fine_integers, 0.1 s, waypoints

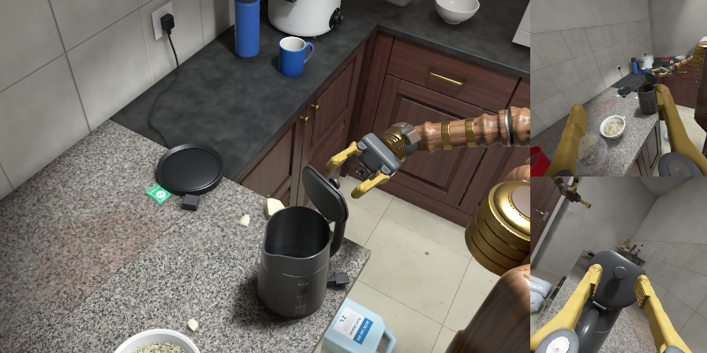R 174 -477 274, 79 56 25, 49 -82 29, 50. L 428 63 471, -2 -100 -7, -100 2 1, 100. Camera 460 76 921, -16 -66 -73, -98 21 2
17408,-47736,27371,-16067,-7989,-22774,5001,42797,6301,47069,12492,-12605,11488,10000

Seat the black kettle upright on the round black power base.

16773,-48920,24913,-14526,-11421,-20588,5001,42979,6180,46995,12511,-12603,11489,10000
